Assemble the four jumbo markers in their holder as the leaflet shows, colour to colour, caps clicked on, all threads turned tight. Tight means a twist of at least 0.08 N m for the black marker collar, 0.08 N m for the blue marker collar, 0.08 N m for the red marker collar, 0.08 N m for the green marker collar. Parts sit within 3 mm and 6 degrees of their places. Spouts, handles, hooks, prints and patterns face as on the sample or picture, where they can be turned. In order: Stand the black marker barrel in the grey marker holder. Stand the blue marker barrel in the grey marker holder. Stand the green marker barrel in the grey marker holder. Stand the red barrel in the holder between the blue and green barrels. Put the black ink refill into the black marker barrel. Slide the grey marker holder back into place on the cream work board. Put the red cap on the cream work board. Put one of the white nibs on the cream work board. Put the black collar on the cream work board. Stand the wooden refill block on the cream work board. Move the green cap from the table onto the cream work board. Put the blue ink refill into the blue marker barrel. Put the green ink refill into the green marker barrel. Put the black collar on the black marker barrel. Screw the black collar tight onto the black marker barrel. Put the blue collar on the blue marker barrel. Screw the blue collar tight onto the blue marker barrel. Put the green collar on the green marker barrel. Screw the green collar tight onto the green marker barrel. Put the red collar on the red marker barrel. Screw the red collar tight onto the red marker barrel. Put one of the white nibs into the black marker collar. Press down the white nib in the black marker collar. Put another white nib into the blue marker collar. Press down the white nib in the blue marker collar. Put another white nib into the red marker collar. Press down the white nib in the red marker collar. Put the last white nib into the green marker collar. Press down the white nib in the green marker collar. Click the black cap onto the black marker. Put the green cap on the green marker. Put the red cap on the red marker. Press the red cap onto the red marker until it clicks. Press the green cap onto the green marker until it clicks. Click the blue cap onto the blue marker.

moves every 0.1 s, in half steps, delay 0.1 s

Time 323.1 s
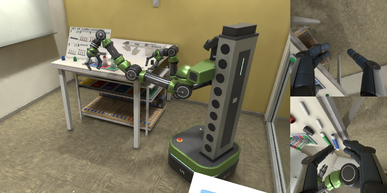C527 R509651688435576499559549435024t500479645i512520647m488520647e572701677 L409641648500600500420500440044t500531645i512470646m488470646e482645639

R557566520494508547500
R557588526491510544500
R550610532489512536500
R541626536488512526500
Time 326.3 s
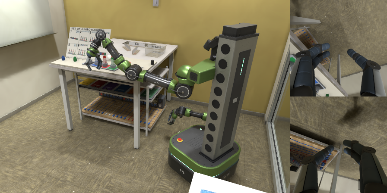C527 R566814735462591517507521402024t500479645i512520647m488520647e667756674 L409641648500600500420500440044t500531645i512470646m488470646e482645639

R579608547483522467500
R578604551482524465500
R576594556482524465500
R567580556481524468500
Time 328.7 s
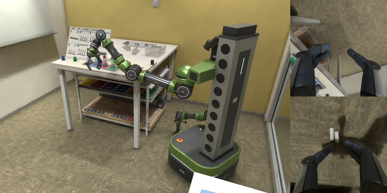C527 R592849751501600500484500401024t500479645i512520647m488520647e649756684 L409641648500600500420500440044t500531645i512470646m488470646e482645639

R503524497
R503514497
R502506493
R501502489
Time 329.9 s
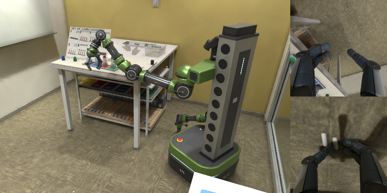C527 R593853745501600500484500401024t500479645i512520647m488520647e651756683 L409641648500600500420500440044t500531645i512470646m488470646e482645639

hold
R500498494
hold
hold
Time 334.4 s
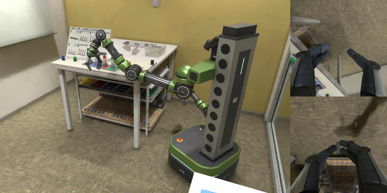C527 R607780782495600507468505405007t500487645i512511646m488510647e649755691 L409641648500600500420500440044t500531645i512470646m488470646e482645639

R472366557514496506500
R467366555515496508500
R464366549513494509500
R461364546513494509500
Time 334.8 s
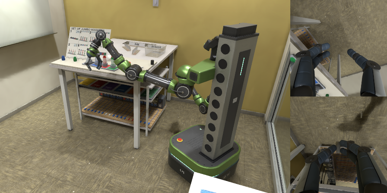C527 R602758792491598515470512405007t500487645i512511646m488510647e642752703 L409641648500600500420500440044t500531645i512470646m488470646e482645639

R457364541515492508500
R455364533515492508500
R452364528515490508500
R450364522515490508500
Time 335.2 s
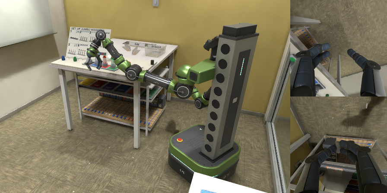C527 R595736799486596522473518405007t500487645i512511646m488510647e634745715 L409641648500600500420500440044t500531645i512470646m488470646e482645639

R447362519515490508500
R445362511513488509500
R443364505513488509500
R442364499513486509500
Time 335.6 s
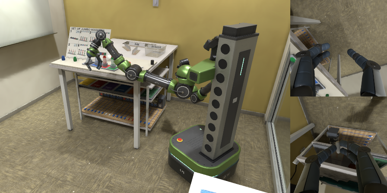C527 R586714802480594529478524405007t500487645i512511646m488510647e624736726 L409641648500600500420500440044t500531645i512470646m488470646e482645639

R438366492513486509500
R436366486512484507500
R435370481510484508500
R434372472510482508500
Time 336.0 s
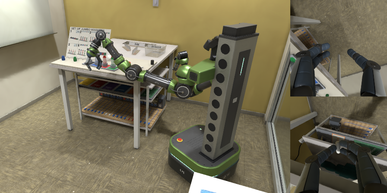C527 R575692801474590534485530406007t500487645i512511646m488510647e614724733 L409641648500600500420500440044t500531645i512470646m488470646e482645639

R433374467510482508500
R431376459510482506500
R430378455508480506500
R427382447505480505500
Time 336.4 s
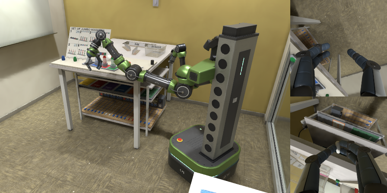C527 R564671796467587536493535407007t500487645i512511646m488510647e603711737 L409641648500600500420500440044t500531645i512470646m488470646e482645639

R426386442505478505500
R424390436505476503500
R423396430504476501500
R421402424502474499500
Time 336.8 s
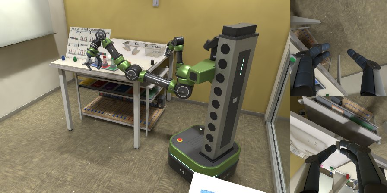C527 R551653786461586534505538408007t500487645i512511646m488510647e592696737 L409641648500600500420500440044t500531645i512470646m488470646e482645639

R419408418501474498500i500497499m500494498
R417418411501472496500
R414428405498472494500
R410440400497470490500
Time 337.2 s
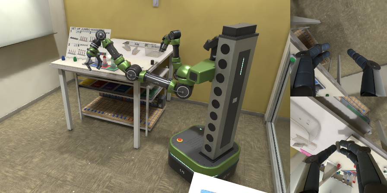C527 R536638773459587528519539410007t500487645i512511647m488510647e582681731 L409641648500600500420500440044t500531645i512470646m488470646e482645639

R408452399496470487500
R407468395495468483500
R406482391495468481500
R405498389492468479500
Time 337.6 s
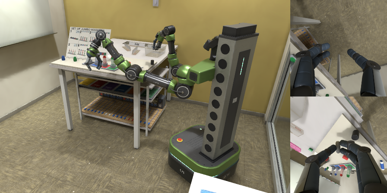C527 R520631756462591519538534414007t500487645i512511647m488510647e574669720 L409641648500600500420500440044t500531645i512470646m488470646e482645639

R405514389494468477500
R408530392493470475500
R411544394493470473500
R417558394492472471500
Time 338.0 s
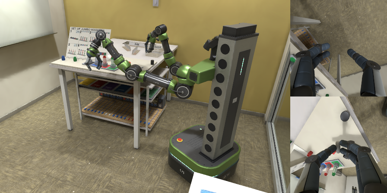C527 R505634739473596509556524421007t500487645i512511647m488510647e568661708 L409641648500600500420500440044t500531645i512470646m488470646e482645639

R422568397494474471500
R430574405494476471500
R439572415495478474500
R461552442495484483500
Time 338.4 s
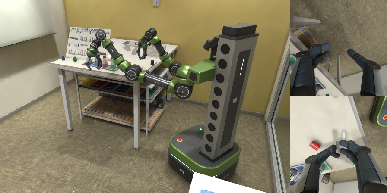C527 R491645722489599502570509430007t500487645i512511647m488510647e566657698 L409641648500600500420500440044t500531645i512470646m488470646e482645639

hold
R497508490499498498500
hold
hold
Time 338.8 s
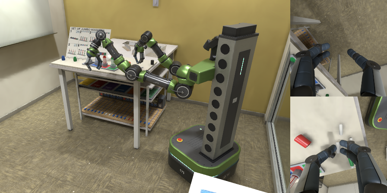C527 R488650717495600501574504433007t500487645i512511647m488510647e565655694 L409641648500600500420500440044t500531645i512470646m488470646e482645639

hold
hold
hold
R504498501
R506498500
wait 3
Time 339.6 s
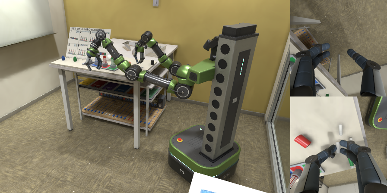C527 R488650717495600501574504433007t500487645i512511647m488510647e565656694 L409641648500600500420500440044t500531645i512470646m488470646e482645639

R491518484498496494500
R483536469499492490500
R483536469499492490500
hold
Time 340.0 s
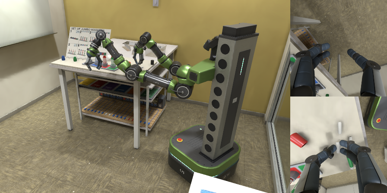C527 R486654714498600500576501435007t500487645i512511647m488510647e565655693 L409641648500600500420500440044t500531645i512470646m488470646e482645639

R498506494
hold
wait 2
R502514499
R502528499
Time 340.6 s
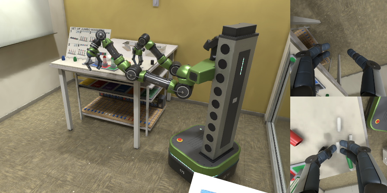C527 R485656713500600500577500436007t500487645i512511647m488510647e564655691 L409641648500600500420500440044t500531645i512470646m488470646e482645639

R502538499
R504536499
R504524499
hold
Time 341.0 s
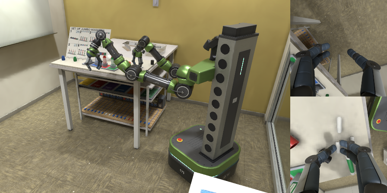C527 R485661713500600500577500436007t500487645i512511647m488510647e564661691 L409641648500600500420500440044t500531645i512470646m488470646e482645639

hold
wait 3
Rt500504498i500497499m500496498
Rt500501500i500499500m500499500
Rt500499500i500501500m500501500
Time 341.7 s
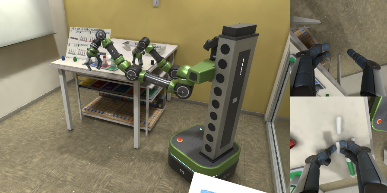C527 R485662712500600500577500436007t500486645i512511647m488509647e564662691 L409641648500600500420500440044t500531645i512470646m488470646e482645639

Rt500498500i500502500m500502500
Rt500497500i500504500m500504500
Rt500496500i500505500m500505500
Rt500493500i500506500m500510500
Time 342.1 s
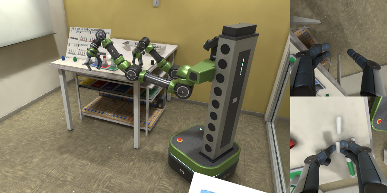C527 R485662712500600500577500436010t500484645i512512647m488511647e564662691 L409641648500600500420500440044t500531645i512470646m488470646e482645639

Rt500493500i500506500m500510500
Rt500494500i500504500m500509500
Rt500496500
Rt500501500m500502500
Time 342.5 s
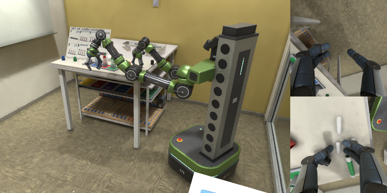C527 R485662712500600500577500436024t500478645i512518646m488520646e564662691 L409641648500600500420500440044t500531645i512470646m488470646e482645639

Rt500503499i500498499m500497499
Rt500506499i500496499m500494499
R502492501
R502480501
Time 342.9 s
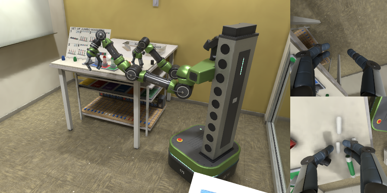C527 R485662712500600500577500436022t500479645i512517646m488520646e564662691 L409641648500600500420500440044t500531645i512470646m488470646e482645639

R502466501t500498501i500502501m500502501
R504456499t500498501i500503501m500502501
R504454499
R504458499
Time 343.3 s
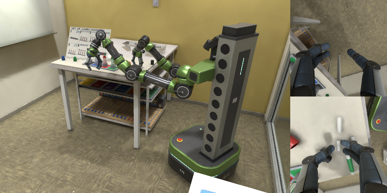C527 R485658713500600500577500436020t500481645i512517646m488518646e564658692 L409641648500600500420500440044t500531645i512470646m488470646e482645639

R504470499i500501500
hold
hold
hold
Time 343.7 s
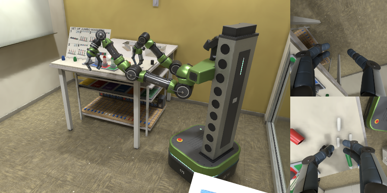C527 R485653713500600500577500436021t500480645i512518646m488518646e565652691 L409641648500600500420500440044t500531645i512470646m488470646e482645639

hold
R516490506500504508500t500499500i500502500m500502500
R534482509501508518500
R552476517502512529500
R567474519504516536500
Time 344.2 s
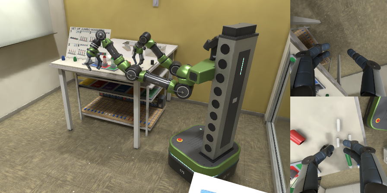C527 R487652713496600500576503435023t500480645i512519646m488519646e564656692 L409641648500600500420500440044t500531645i512470646m488470646e482645639

R578478520505518540500
R587482522503520543500
R595490522502520545500
R602500524502522545500
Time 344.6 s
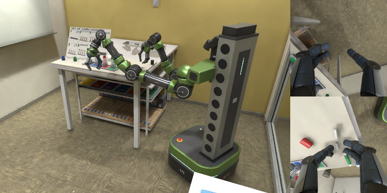C527 R498648716474597504566521428024t500479645i512520647m488520646e565673694 L409641648500600500420500440044t500531645i512470646m488470646e482645639

R608516524500522546500
R615534524500524544500
R617556526498524538500
R617578526496524532500
